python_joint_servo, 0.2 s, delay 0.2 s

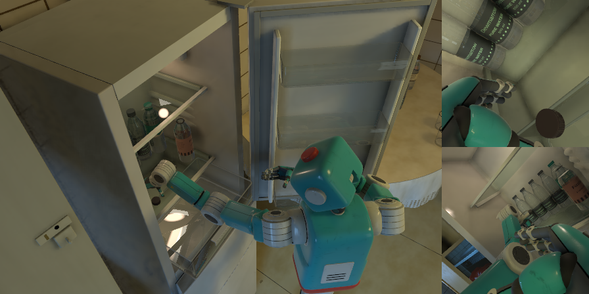R joints 57 21 -62 126 -99 22 -94, 193 130 1321, -67 72 17, 73 68 0, 63, tips 10 -8 81, 14 69 82, 3 70 83, -8 70 80, -19 69 68. L joints 58 42 37 58 -15 -86 0, 308 531 1188, -1 0 -100, -49 -87 0, 63, tips 10 8 81, 14 -69 82, 3 -70 83, -8 -70 80, -19 -69 68. Torso joints 554. Camera -506 291 2143, 73 -1 -69, -8 -99 -7
right.servo_j([0.988, 0.367, -1.075, 2.200, -1.727, 0.378, -1.647])
right.gripper.move(0.063)
right.move_thumb(0.010, -0.008, 0.081)
right.move_index(0.014, 0.069, 0.082)
right.move_middle(0.003, 0.070, 0.083)
right.move_ring(-0.008, 0.070, 0.080)
right.move_little(-0.019, 0.069, 0.068)
left.servo_j([1.012, 0.736, 0.646, 1.019, -0.257, -1.500, -0.003])
left.gripper.move(0.063)
left.move_thumb(0.010, 0.008, 0.081)
left.move_index(0.014, -0.069, 0.082)
left.move_middle(0.003, -0.070, 0.083)
left.move_ring(-0.008, -0.070, 0.080)
left.move_little(-0.019, -0.069, 0.068)
torso.move(0.554)

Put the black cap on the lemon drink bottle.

right.servo_j([1.274, 0.183, -1.537, 1.893, -1.107, -0.258, -2.216])
left.servo_j([1.010, 0.735, 0.646, 1.025, -0.257, -1.504, -0.003])
